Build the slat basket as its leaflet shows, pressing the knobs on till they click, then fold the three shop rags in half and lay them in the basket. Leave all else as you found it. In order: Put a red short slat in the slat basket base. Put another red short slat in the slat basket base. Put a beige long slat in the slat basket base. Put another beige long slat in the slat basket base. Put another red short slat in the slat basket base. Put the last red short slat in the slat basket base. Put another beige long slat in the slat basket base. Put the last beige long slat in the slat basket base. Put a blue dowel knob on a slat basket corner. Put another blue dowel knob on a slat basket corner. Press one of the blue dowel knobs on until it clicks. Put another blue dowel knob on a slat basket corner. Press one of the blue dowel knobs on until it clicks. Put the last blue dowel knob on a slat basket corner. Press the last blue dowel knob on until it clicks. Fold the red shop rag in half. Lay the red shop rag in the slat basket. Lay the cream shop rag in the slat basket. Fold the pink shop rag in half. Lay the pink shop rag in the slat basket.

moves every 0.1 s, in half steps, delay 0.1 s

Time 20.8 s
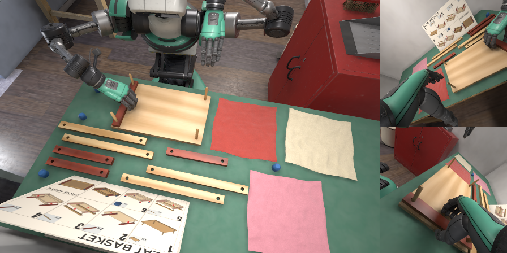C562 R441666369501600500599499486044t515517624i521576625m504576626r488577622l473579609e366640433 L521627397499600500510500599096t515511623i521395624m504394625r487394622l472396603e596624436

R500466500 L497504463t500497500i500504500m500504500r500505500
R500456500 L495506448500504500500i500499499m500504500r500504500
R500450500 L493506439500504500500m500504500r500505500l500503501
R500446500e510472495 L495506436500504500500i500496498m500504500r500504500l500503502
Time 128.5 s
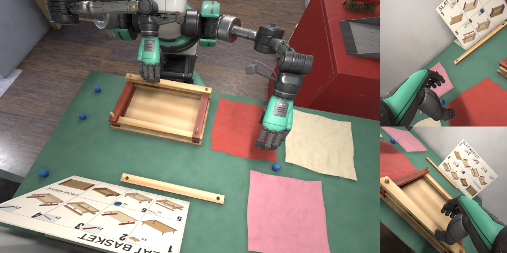C562 R475642385501600500499500400045t515517624i521576625m504577625r488577622l473580609e391608426 L561638318500600500524500597070t515496624i521410626m504411625r487410622l473408608e582628415

R416500508502486501500t500498500i500502500e423530546 L425514477t500505500i500495500m500495500r500495500l500496499
R418500508500484500500t500498500i500502500m500502500r500502500l500502500 L425514477t500503500i500497500m500497500r500497500l500499500
R418500508500484500500t500498500m500502500 L425514477t500505500i500495500m500495500r500495500l500496498
R418500508500486500500t500498500i500502500m500502500r500502500l500502500 L425518477t500503500m500497500r500497500l500497499
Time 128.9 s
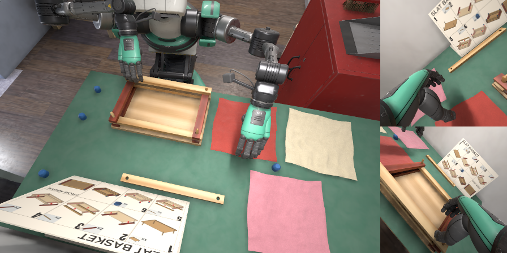C562 R457642386501600500510500400049t515515624i521579625m504579625r488579622l472582609e374615435 L546641313500600500524500597080t515501624i521405626m504405625r487405622l472405607e576628410

R419500506502486501500t500498500m500502500r500502500 L425514477t500505500i500495500m500495500r500495500l500495498
R419498506502486501500t500498500i500502500m500502500r500502500l500502500 L427514478t500503500i500497500m500497500r500497500e455494476
R418500508500486500500t500498500i500502500r500502500 L427514478t500505500i500496500m500495500r500495500l500496498e454494480
R420498509500484500500t500498500i500502500m500502500r500502500l500502500 L427514478m500497500e451496481
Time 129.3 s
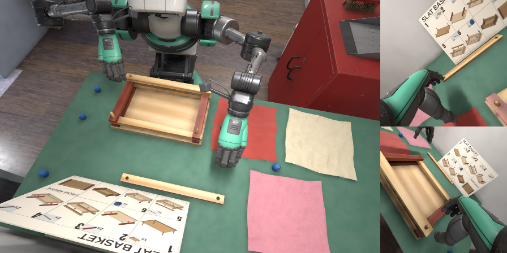C562 R440642387501600500520500402053t515513624i521581625m504581625r488582622l472584609e362624446 L530645308500600500524500597091t515506624i522400626m504400625r487400622l473401605e567627404

R418500508502484501500i500502500r500502500e466536563 L425516477t500504499i499496499m500495500r500495500l499495498
R419498506502486501500t500498500i500502500m500502500r500502500l500502500 L426514475i499498499m500497500r500498500
R420500509500486500500 L429514478t500503499i500496499m500497500r500497500
R422504508500486500500 L433518479m500498500
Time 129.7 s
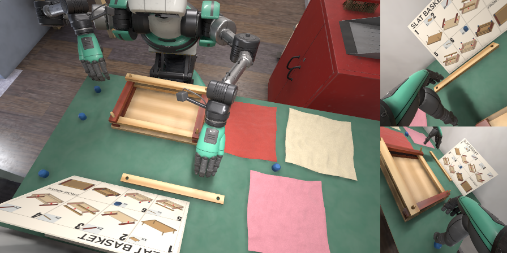C562 R423642389501600500531500405057t514511624i521583625m504583625r487584622l472586609e355632459 L515648303500600500524500597096t515510624i521396625m504395626r487395622l472398603e555626400

R432510504500488500500 L440520477
R444518504500490500500 L446522479
R461524505499492502500 L458526481l500498499
R474526504 L466528481
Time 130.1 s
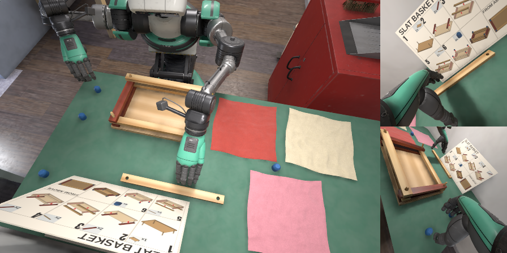C562 R408644390501600500539500408059t514510624i521584625m504584625r487584622l472587609e352638469 L502652299500600500524500597096t515512623i521394624m504394626r487393622l472398603e542628396

R489522503500498500500 L472530481
R498518501 L476532484
L481532486
L487530488
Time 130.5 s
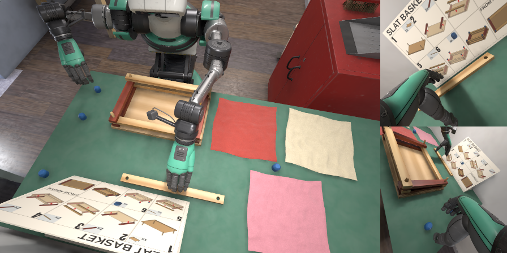C562 R405649390500600500541500409059t514510624i521584625m504584625r487585622l472587609e351641473 L495659295500600500524500597096t515512623i521394624m504394626r487393622l472396602e531631395

L492524491
R500500500 L496520493
L499514496
L499508498
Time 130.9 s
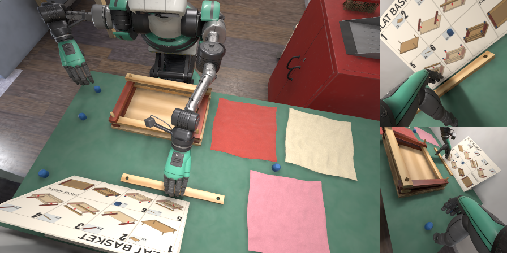C562 R405650390500600500541500409059t514510624i521584625m504584625r487585622l472587609e351641473 L493665293500600500524500597096t515512623i521394624m504394626r487393622l472396602e524633395

hold
L500500500
hold
hold
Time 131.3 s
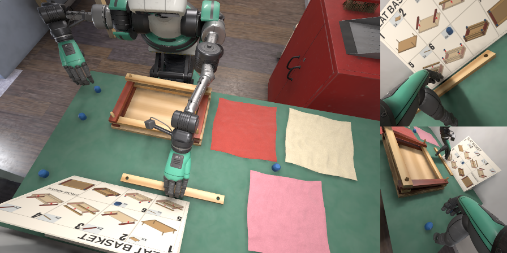C562 R405650390500600500541500409059t514510624i521584625m504584625r487585622l472587609e351641473 L493666292500600500524500597096t515512623i521394624m504394626r487393622l472396602e523634395

hold
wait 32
L499502502
L499504502
L502510501
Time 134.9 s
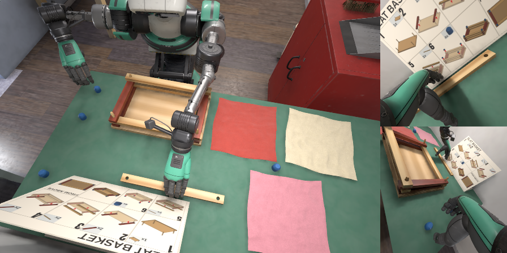C562 R405650390500600500541500409059t514510624i521584625m504584625r487585622l472587609e351641473 L493666292500600500524500597096t515512623i521394624m504394626r487393622l472396602e524634395

L500512500
L499516502
L499516504
L501514504
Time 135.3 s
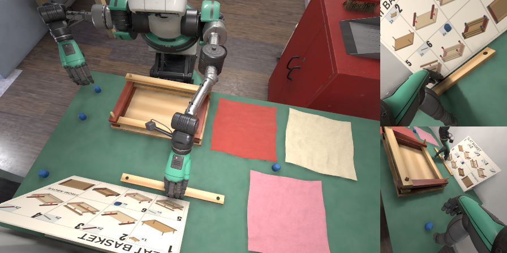C562 R405650390500600500541500409059t514510624i521584625m504584625r487585622l472587609e351641473 L493669293500600500524500597096t515512623i521394624m504394626r487393622l472396602e527635395

L501512504499498502500
L501510504
L503508505500500500500
hold
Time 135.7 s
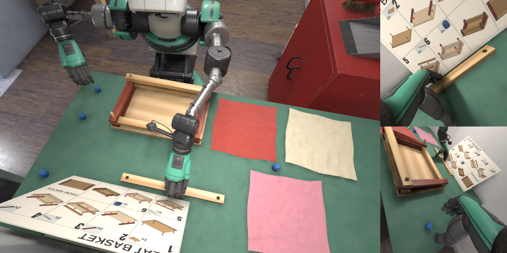C562 R405650390500600500541500409059t514510624i521584625m504584625r487585622l472587609e351641473 L493672293499600499523501597096t515512623i521393624m504393625r487393622l472396602e533637394

L501502504
hold
hold
L500498500i499502501
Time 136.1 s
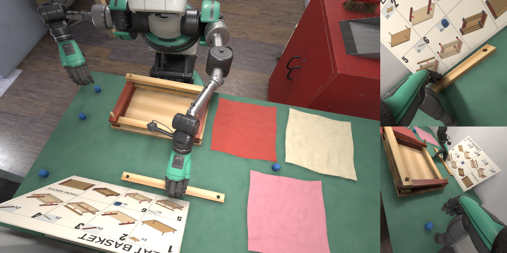C562 R405650390500600500541500409059t514510624i521584625m504584625r487585622l472587609e351641473 L494672294500600499523501597096t515512623i521393624m504393625r487393622l472396602e535637394

hold
hold
hold
hold
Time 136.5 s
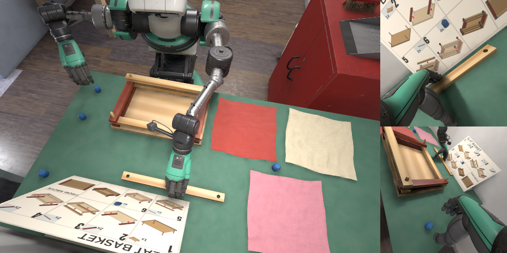C562 R405650390500600500541500409059t514510624i521584625m504584625r487585622l472587609e351641473 L494672294500600499523501597096t515512623i520395625m504393625r487393622l472396602e534637394

Lt500497501i500503501m500503500r500503500l500502501
hold
Lt500495501i501501500m500504500r500504500l500502501
Lt500494501i501501500m500499500r500505500l500503502
Lt500487503i500504501m500501500
Lt501478503i500508502m500504501
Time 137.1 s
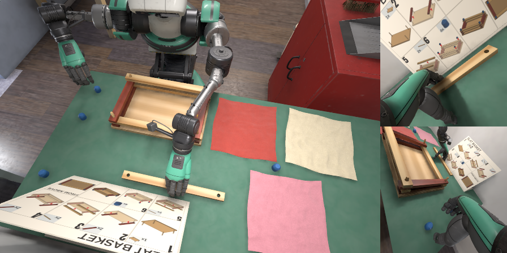C562 R405650390500600500541500409059t514510624i521584625m504584625r487585622l472587609e351641473 L494672294500600499523501597094t515507624i521399626m504397625r487398622l472399604e534637394

hold
Lt501478500i500509501m500506500
Lt500485499i500507501m500504500
Lt500488498i500506501m500505500r500502500l500502501
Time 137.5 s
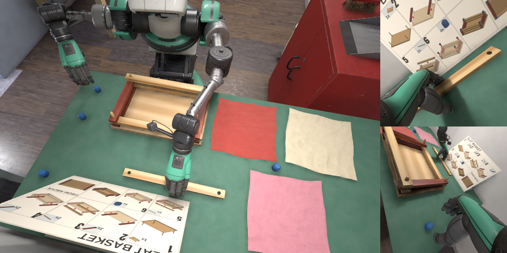C562 R405650390500600500541500409059t514510624i521584625m504584625r487585622l472587609e351641473 L494672294500600499523501597065t516484627i521409628m504401626r487400622l472401605e534637394

Lt499514498i500500498m500514499r500516500l500507503
Lt499521498i501496495m500507499r500509500l500508503
Lt500524499i500491496m500498499r500500499l500501500
Lt500517499i500488498m500490500r500490500l500495498
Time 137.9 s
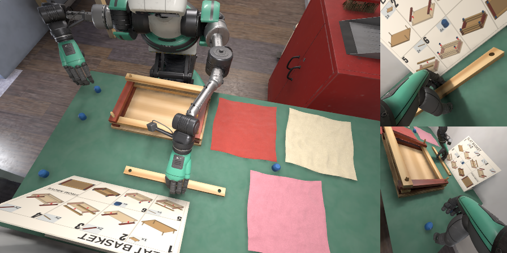C562 R405650390500600500541500409059t514510624i521584625m504584625r487585622l472587609e351641473 L494672294500600499523501597058t515487625i521415627m504413625r487412622l472407608e534637394

Ll501496499
Lm500496500l501498499
Ll500499499
hold
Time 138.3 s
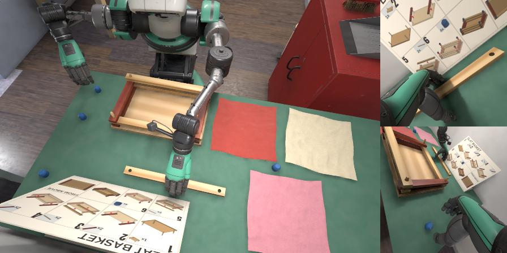C562 R405650390500600500541500409059t514510624i521584625m504584625r487585622l472587609e351641473 L494672294500600499523501597085t515503624i521403625m504403625r487402622l473403606e534637394

Lt500498500i500502500m500501500r500503500l500501501
Lt500489501i500506501m500503500
Lt500497500i500502500m500501500l500502501
Lm500501500
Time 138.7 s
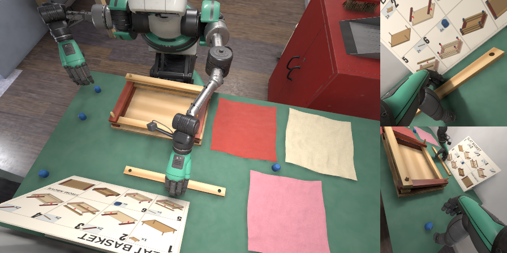C562 R405650390500600500541500409059t514510624i521584625m504584625r487585622l472587609e351641473 L494672294500600499523501597081t515501625i521405625m504404625r487404622l472403606e534637394

Lt500501500i500501500m500503500r500503500l500502501
Lt500494500i500503500m500502500
Lt500499500i500501500r500500499
Lt500495500i500503500m500502500r500501500
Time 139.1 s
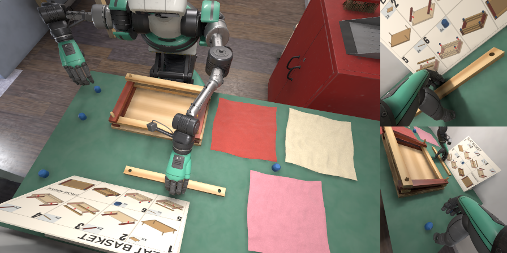C562 R405650390500600500541500409059t514510624i521584625m504584625r487585622l472587609e351641473 L494672294500600499523501597076t515498625i521407625m504407625r487407622l472405607e534637394

Lt501487500i500508500m500505500r500504500l500503501
Lt500499500i500503500m500504500
hold
hold
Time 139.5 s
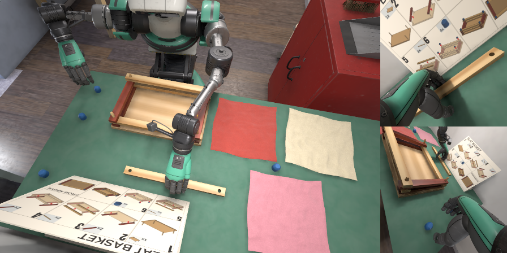C562 R405650390500600500541500409059t514510624i521584625m504584625r487585622l472587609e351641473 L494672294500600499523501597062t515489625i521413625m504410625r487410622l473408608e534637394

Lt500502500i501500500r500503500l500503501
Lt501494500i500504500m500502500
Lt500501500i500501500m500501500r500501500
Lt500498500i500502500m500502500r500501500
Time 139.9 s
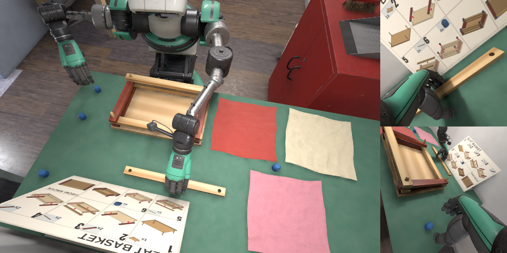C562 R405650390500600500541500409059t514510624i521584625m504584625r487585622l472587609e351641473 L494672294500600499523501597064t515492625i521414625m504412625r487413622l472411609e534637394

Lt500490500i500506500m500504500r500503500l500503500
Lt500497500i500503500
Lt500497500i500502500m500502500
Lt500503500m500502500r500501500
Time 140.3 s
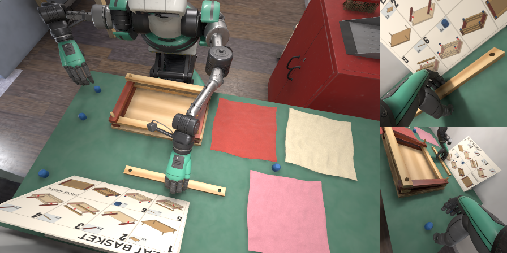C562 R405650390500600500541500409059t514510624i521584625m504584625r487585622l472587609e351641473 L494672294500600499523501597056t515487625i521417625m504415625r487416622l473414609e534637394

Lt500499500i500503500m500504500r500504500l500503500
Lt500496499m500501500
Lt501485498i500508499m500503499r500505500l500504500
Lt502476496i500512499m500505499
Lt501482497i500510499m500504499l500502500
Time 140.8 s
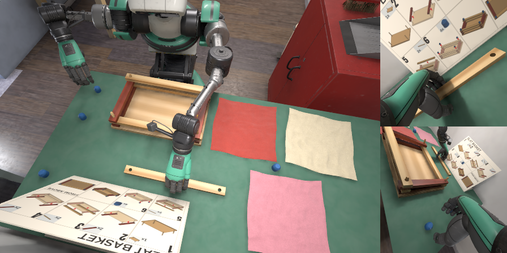C562 R405650390500600500541500409059t514510624i521584625m504584625r487585622l472587609e351641473 L494672294500600499523501597049t515483624i521420625m504418625r487420622l473418609e534637394

Lt499509502i500498501m500503501r500501500
Lt499513503i500496501m500502501r500504500l500504500
Lt499511502i500499501m500504501
Lt500501500i500504500r500504500
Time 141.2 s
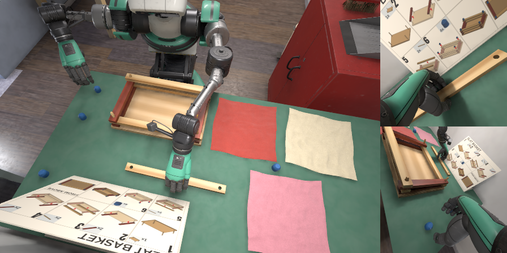C562 R405650390500600500541500409059t514510624i521584625m504584625r487585622l472587609e351641473 L494672294500600499523501597040t515478624i521424626m504422625r487422622l472421609e534637394

Lt500496499i500502499m500500499r500503500l500503500
Lt500488498i500505499m500502499
Lt500499500i500501500m500502500
Lt500503500
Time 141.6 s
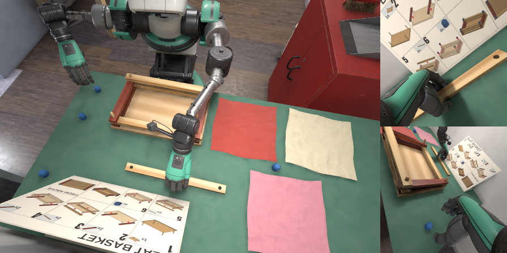C562 R405650390500600500541500409059t514510624i521584625m504584625r487585622l472587609e351641473 L494672294500600499523501597035t515476624i521427625m504425625r487427622l472425609e534637394

Lt500506501
hold
Lt500496500i500505500m500504500r500505500l500504500
Lt500495500m500505500l500505500
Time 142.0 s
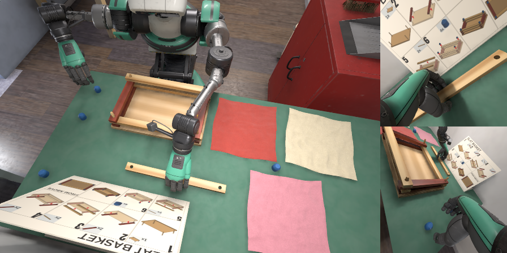C562 R405650390500600500541500409059t514510624i521584625m504584625r487585622l472587609e351641473 L494672294500600499523501597036t515479624i521428626m504427625r487427622l472425609e534637394

Lt500495500i500503500m500505500r500505500l500505500
Lt500496500i500499500m500505500r500506500l500505500
Lt500496500m500505500r500506500l500505500
Lt500498500i500503500m500501500r500501500l500505500
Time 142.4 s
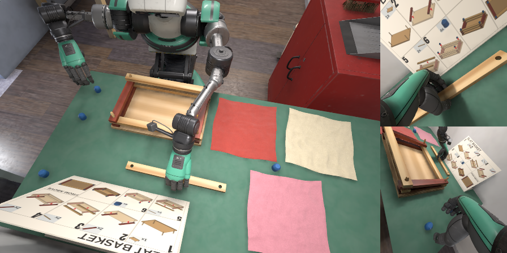C562 R405650390500600500541500409059t514510624i521584625m504584625r487585622l472587609e351641473 L494672294500600499523501597027t515474624i521431626m504433625r487433622l472431609e534637394

Lt501486496i500509498m500502498r500503499
Lt502476492i499514497m500504498r500504499
Lt502472489i499514495m500507497r501505498
Lt502474490
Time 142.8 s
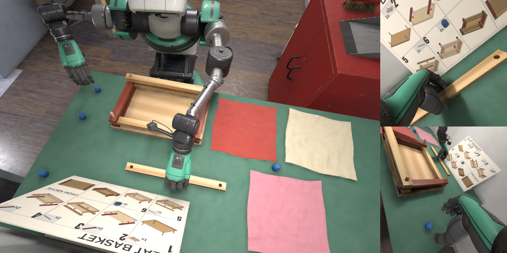C562 R405650390500600500541500409059t514510624i521584625m504584625r487585622l472587609e351641473 L494672294500600499524501597023t516472624i521434625m504433625r487434622l472436609e534637394

Lt502474490i500516495m500509497l500501500
hold
Lr500504499
hold
L499494502
L501490502
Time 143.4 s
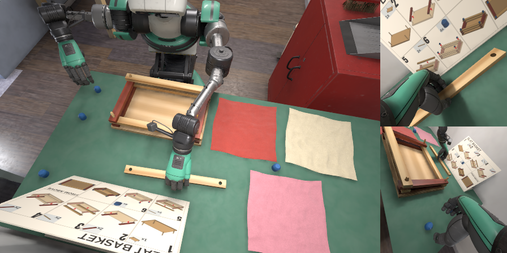C562 R405650390500600500541500409059t514510624i521584625m504584625r487585622l472587609e351641473 L494672294499600499523501597022t517471624i521433625m504434625r487435622l472437609e534637394

L501484504t500474490
L500478508
L498470512
L499464516
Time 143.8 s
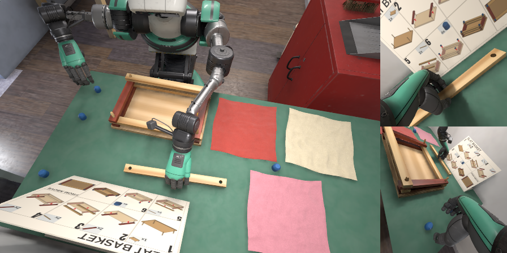C562 R405650390500600500541500409059t514510624i521584625m504584625r487585622l472587609e351641473 L493670294500600499524501597022t517471624i521433625m504434625r487435622l472437609e535636394

L495458524e524474505
L493454529t499474490
L489450536
L486444540
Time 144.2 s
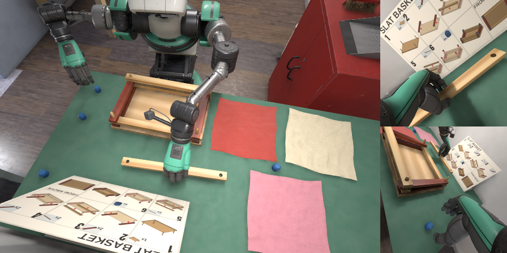C562 R405650390500600500541500409059t514510624i521584625m504584625r487585622l472587609e351641472 L493662299500600499523501597022t517471624i521433625m504434625r487435622l472437609e540632395

L485442543
L485444543
L483448543
L482454545
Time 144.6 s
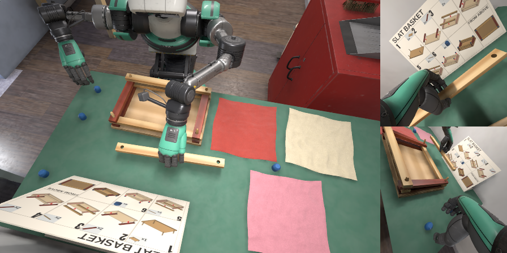C562 R405650390500600500541500409059t514510624i521584625m504584625r487585622l472587609e351641472 L489650307499600499523501597022t516471624i521433625m504434625r487435622l472437609e544626397

L479460548e518476510
L478470552e519476514
L475480555500502500500t498474490
L472492558
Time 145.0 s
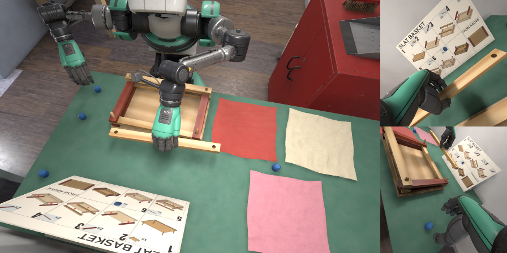C562 R405650390500600500541500409059t514510624i521584625m504584625r487585622l472587609e351641473 L485642317499600499523501597022t516471624i521433625m504434625r487435622l472437609e548621400

L470496558501502498500
L470500558502502499500
L470500556
L475502549500502500500
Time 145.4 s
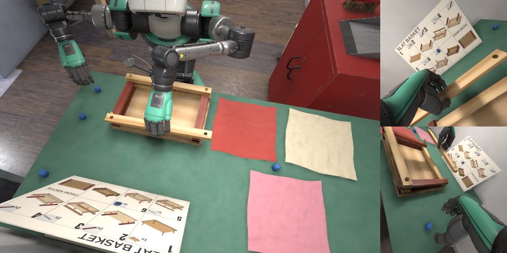C562 R405650390500600500541500409059t514510624i521584625m504584625r487585622l472587609e351641473 L479642329500600499525501597022t515471624i521433625m504434625r487435622l472437609e551620401

L479506540
L485510529500502500500
L490510518
L495510509
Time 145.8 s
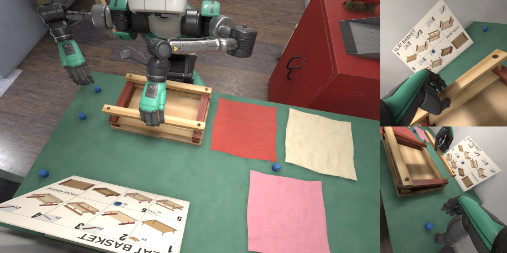C562 R405650390500600500541500409059t514510624i521584625m504584625r487585622l472587609e351641473 L474643337500600499526501597022t515471624i521433625m504434625r487435622l472437609e553620401

L499506502
L500504500
Le501496502
hold
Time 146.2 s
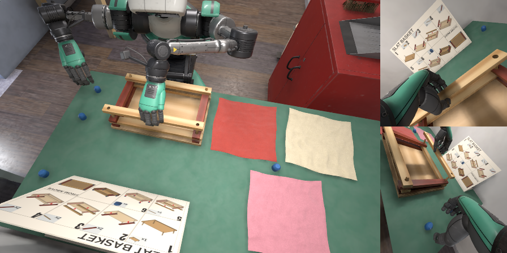C562 R405650390500600500541500409059t514510624i521584625m504584625r487585622l472587609e351641473 L474645338500600499526501597022t515471624i521433625m504434625r487435622l472437609e553620401

hold
hold
L502502501
L502504501502500501500
L502508501501500502500
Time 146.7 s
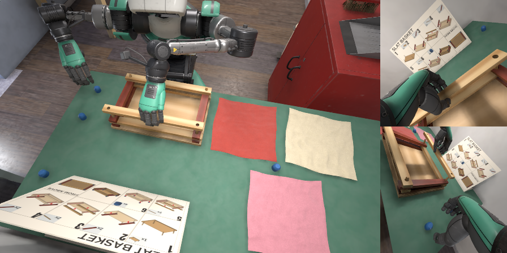C562 R405650390500600500541500409059t514510624i521584625m504584625r487585622l472587609e351641473 L474645338500600499526501597022t515471624i521433625m504434625r487435622l472437609e553620402

L500510500
L500514500499502502500
L500514500
L499516502
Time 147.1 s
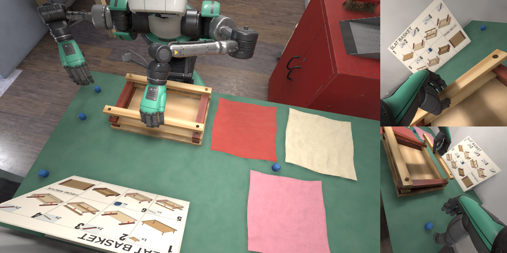C562 R405650390500600500541500409059t514510624i521584625m504584625r487585622l472587609e351641473 L474647338499600500527501596022t515471624i521433625m504434625r487435622l472437609e554621401

L499516502
L502514501
L502514501t499475491i499516495m501508497r501506498
L500510500
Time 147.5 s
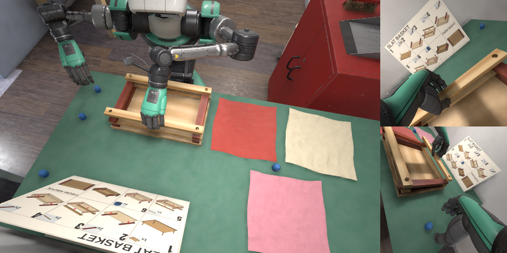C562 R405650390500600500541500409059t514510624i521584625m504584625r487585622l472587609e351641473 L474651338499600500527501596022t515471624i521433625m504434625r487435622l472437609e555623401

L499508502
hold
hold
hold
